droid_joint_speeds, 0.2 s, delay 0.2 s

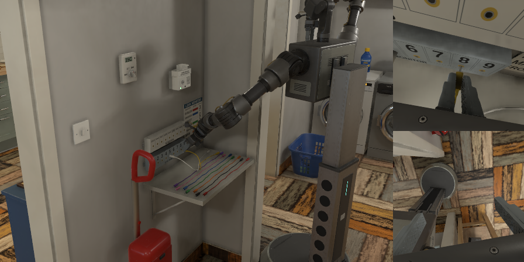R joints -8 141 63 134 -65 64 165, 280 -251 666, 0 0 -100, 34 -94 0, 110. L joints 20 55 -48 90 -17 -43 88, 551 481 106, 62 17 -77, 26 -96 -1, 11. Torso joints 931. Base. Camera -1027 1897 966, 68 -65 -34, -69 -73 0

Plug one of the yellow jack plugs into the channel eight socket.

[-0.03, 0.02, -0.01, -0.02, 0.00, -0.02, -0.01, 0.00, 0.18, -0.05, -0.15, -0.19, -0.03, 0.10, 0.03, 1.00, 0.001, 0.000, 0.000, 0.00]
